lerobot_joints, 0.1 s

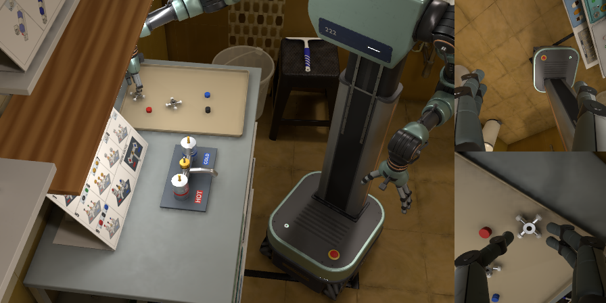R joints 6 58 51 60 -75 82, 360 -696 909, 1 0 -100, -43 -90 -1, 48, tips 0 -33 145, 12 32 147, -12 31 147. L joints -32 6 130 7 -98 91, 243 248 897, -1 -2 -100, -7 -100 2, 126, tips 0 75 145, 12 -74 147, -12 -74 147. Torso joints 854. Base. Camera 1306 462 2244, -51 -40 -76, -61 79 -1
{"right_j1.pos": 6.2, "right_j2.pos": 57.7, "right_j3.pos": 51.4, "right_j4.pos": 60.5, "right_j5.pos": -75.4, "right_j6.pos": 82.2, "right_grip.pos": 38, "right_thumb_x.pos": 0.0, "right_thumb_y.pos": -33.2, "right_thumb_z.pos": 145.3, "right_index_x.pos": 11.5, "right_index_y.pos": 31.6, "right_index_z.pos": 146.6, "right_middle_x.pos": -11.5, "right_middle_y.pos": 31.5, "right_middle_z.pos": 146.5, "left_j1.pos": -31.7, "left_j2.pos": 6.4, "left_j3.pos": 129.8, "left_j4.pos": 6.6, "left_j5.pos": -98.2, "left_j6.pos": 90.6, "left_grip.pos": 100, "left_thumb_x.pos": 0.0, "left_thumb_y.pos": 75.1, "left_thumb_z.pos": 145.4, "left_index_x.pos": 11.5, "left_index_y.pos": -74.1, "left_index_z.pos": 146.5, "left_middle_x.pos": -11.5, "left_middle_y.pos": -74.1, "left_middle_z.pos": 146.5, "t1.pos": 854.4, "forward.pos": 0.0, "left.pos": 0.0, "turn_left.pos": 0.0}

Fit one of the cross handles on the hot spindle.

{"right_j1.pos": 7.1, "right_j2.pos": 57.0, "right_j3.pos": 49.3, "right_j4.pos": 59.3, "right_j5.pos": -74.6, "right_j6.pos": 81.8, "right_grip.pos": 38, "right_thumb_x.pos": 0.0, "right_thumb_y.pos": -33.5, "right_thumb_z.pos": 145.4, "right_index_x.pos": 11.5, "right_index_y.pos": 31.9, "right_index_z.pos": 146.6, "right_middle_x.pos": -11.5, "right_middle_y.pos": 31.8, "right_middle_z.pos": 146.6, "left_j1.pos": -31.7, "left_j2.pos": 6.5, "left_j3.pos": 129.8, "left_j4.pos": 6.6, "left_j5.pos": -98.2, "left_j6.pos": 90.6, "left_grip.pos": 100, "left_thumb_x.pos": 0.0, "left_thumb_y.pos": 75.1, "left_thumb_z.pos": 145.4, "left_index_x.pos": 11.5, "left_index_y.pos": -74.1, "left_index_z.pos": 146.5, "left_middle_x.pos": -11.5, "left_middle_y.pos": -74.1, "left_middle_z.pos": 146.5, "t1.pos": 854.4, "forward.pos": -0.1, "left.pos": 0.0, "turn_left.pos": 0.0}
